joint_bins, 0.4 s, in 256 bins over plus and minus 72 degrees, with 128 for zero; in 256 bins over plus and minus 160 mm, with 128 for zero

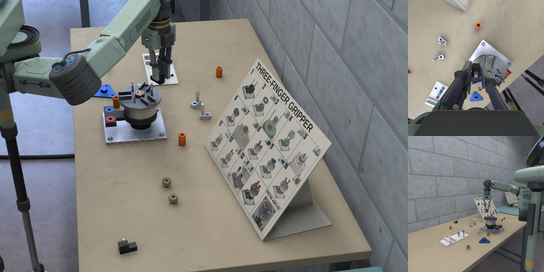R joints 53 109 -65 115 -62 102 -69, 608 65 196, 1 0 -100, -66 -75 -1, 17. Torso joints 617. Base. Camera 825 -1555 1139, -4 81 -58, 100 7 3

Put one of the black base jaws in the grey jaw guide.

138 123 129 139 126 125 133 20 128 128 128 128
